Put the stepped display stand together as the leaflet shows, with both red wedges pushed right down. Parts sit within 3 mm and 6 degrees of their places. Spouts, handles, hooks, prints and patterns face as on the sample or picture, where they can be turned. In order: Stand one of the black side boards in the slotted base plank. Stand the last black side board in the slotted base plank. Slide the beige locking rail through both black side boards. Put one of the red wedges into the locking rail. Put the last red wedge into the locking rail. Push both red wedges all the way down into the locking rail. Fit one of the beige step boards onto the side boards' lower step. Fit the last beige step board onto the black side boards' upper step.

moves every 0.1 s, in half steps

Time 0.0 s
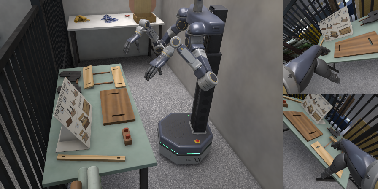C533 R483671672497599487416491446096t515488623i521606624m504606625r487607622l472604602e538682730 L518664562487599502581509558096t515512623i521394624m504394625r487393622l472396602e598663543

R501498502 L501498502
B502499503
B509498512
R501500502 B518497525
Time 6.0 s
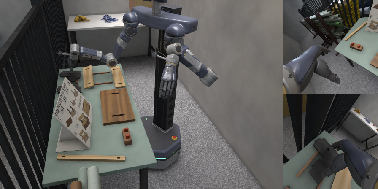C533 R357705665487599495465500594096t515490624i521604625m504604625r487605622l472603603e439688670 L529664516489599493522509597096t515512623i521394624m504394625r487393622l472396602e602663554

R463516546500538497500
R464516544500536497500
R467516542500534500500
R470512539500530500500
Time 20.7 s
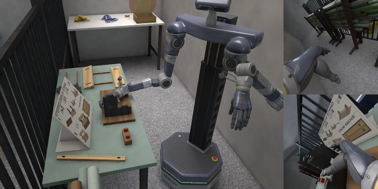C533 R451698538520488403402500480096t515491624i521601625m504602626r487601622l473597606e542699608 L604664455489599493522509597096t515512623i521394624m504394625r487393622l472396602e677663493

R495494546503502497500r500507500l500508496
R499492557509506495500i500503499r500504500l499507497
R506488559515510492500
R513486560519516489500
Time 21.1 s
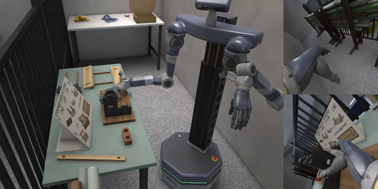C533 R451697550514495401401506486096t515488623i521603625m504606626r487607622l472603603e546700609 L604664455489599493522509597096t515512623i521394624m504394625r487393622l472396602e677663493

R516484561522518486500
R517484559525518486500
R516484558525518486500
R517486556524520485500
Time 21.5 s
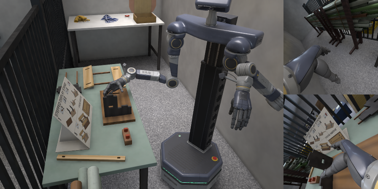C533 R454694562500513401402518503096t515488623i521603625m504606626r487607622l472603603e556701610 L604664455489599493522509597096t515512623i521394624m504394625r487393622l472396602e677663493

R517486556524520485500
R517484556525518486500
R516484558525518486500
R515486553522516486500
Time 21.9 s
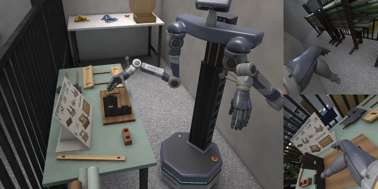C533 R457692575488532406406527521096t515488623i521603625m504606626r487607622l472603603e560700610 L604664455489599493522509597096t515512623i521394624m504394625r487393622l472396602e677663493

R513488545521514487500
R511490533515512490500
R507494523509508495500
hold
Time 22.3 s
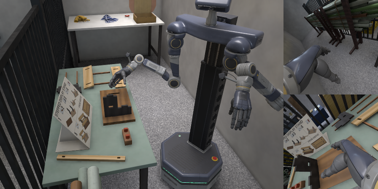C533 R459690581483542411410530531096t515488623i521603625m504606626r487607622l472603603e560700610 L604664455489599493522509597096t515512623i521394624m504394625r487393622l472396602e677663493

R501498504502500499500
hold
hold
R501500502
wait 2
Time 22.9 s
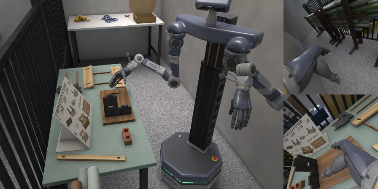C533 R459690581483542411410530531096t515488623i521603625m504606626r487607622l472603603e559700610 L604664455489599493522509597096t515512623i521394624m504394625r487393622l472396602e677663493

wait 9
B501499500
B507495500
B518488500
B529481501
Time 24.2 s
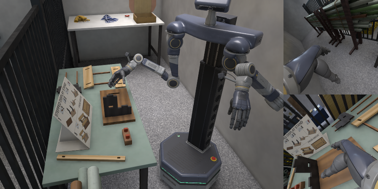C533 R456690581483542411410530531096t515488623i521603625m504606626r487607622l472603603e555700609 L601664454488599493522509597096t515512623i521394624m504394625r487393622l472396602e673663493

B538475501
B546471501
B551468501
B552466501
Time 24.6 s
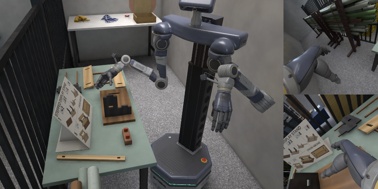C533 R433690576483542411410530531096t515488623i521603625m504606626r487607622l472603603e533700605 L578664450489599493522509597096t515512623i521394624m504394625r487393622l472396602e651663489

B551467501
B548469501
B543472501
B536477501
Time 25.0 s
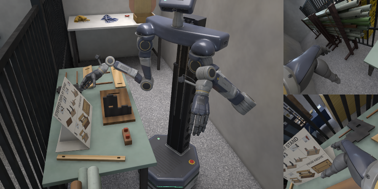C533 R407691571484542411410530531096t515488623i521603625m504606626r487607622l472603603e508700601 L553664446489599493521509597096t515512623i521394624m504394625r487393622l472396602e626663485

B527483500
B516490500
hold
hold
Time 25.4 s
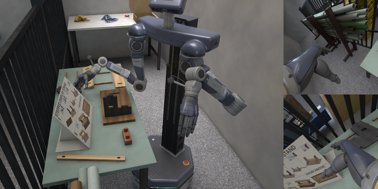C533 R398691569484542411410530531096t515488623i521603625m504606626r487607622l472603603e499700599 L543664444489599493521509597096t515512623i521394624m504394625r487393622l472396602e617663483

hold
hold
hold
hold
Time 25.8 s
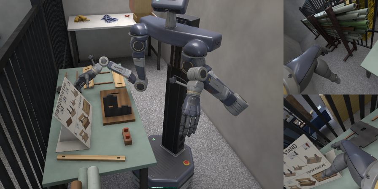C533 R399690569484542411410530531096t515488623i521603625m504606626r487607622l472603603e499700599 L545664444489599493521509597096t515512623i521394624m504394625r487393622l472396602e618663483

hold
hold
hold
hold
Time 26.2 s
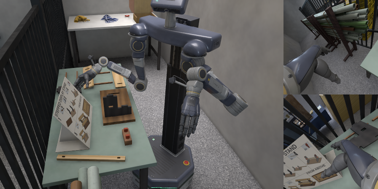C533 R399690569484542411410530531096t515488623i521603625m504606626r487607622l472603603e499700599 L544664444489599493521509597096t515512623i521394624m504394625r487393622l472396602e617663483

hold
hold
hold
hold
